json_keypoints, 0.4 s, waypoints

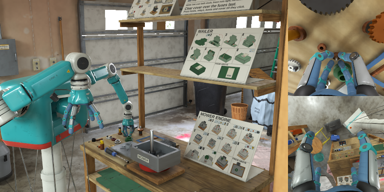R 388 -325 444, 0 1 -100, 0 100 1, 126, tips 0 -73 123, 72 0 123, 0 72 123, -72 0 123. L 155 676 34, 0 -1 -100, 66 76 -1, 19, tips 0 16 123, 16 0 123, 0 -16 123, -16 0 123. Base. Camera 906 -1187 751, -31 93 -21, 95 32 -2
{"right": {"points": [387.5, -326.3, 563.6, 388.0, -398.5, 443.1, 388.1, -252.4, 444.1], "thumb": [0.0, -72.6, 123.2], "index": [72.4, 0.0, 123.3], "middle": [0.0, 72.4, 123.3], "ring": [-72.4, 0.0, 123.3]}, "left": {"points": [155.5, 676.4, 154.2, 167.9, 690.4, 34.1, 142.4, 661.1, 34.3], "thumb": [0.0, 16.3, 123.2], "index": [16.0, 0.0, 123.1], "middle": [0.0, -15.9, 123.0], "ring": [-15.8, 0.0, 122.7]}, "base": [0.0, 0.0, 0.000]}

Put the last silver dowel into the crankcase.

{"right": {"points": [387.6, -326.3, 563.5, 388.0, -398.6, 443.1, 388.2, -252.5, 444.0], "index": [72.3, 0.0, 123.3], "ring": [-72.3, 0.0, 123.3]}, "left": {"points": [155.8, 676.6, 154.1, 165.9, 688.0, 34.0, 145.3, 664.2, 34.2], "thumb": [0.0, 11.8, 123.2], "index": [11.5, 0.0, 123.1], "middle": [0.0, -11.4, 123.0], "ring": [-12.3, 0.0, 122.7]}}
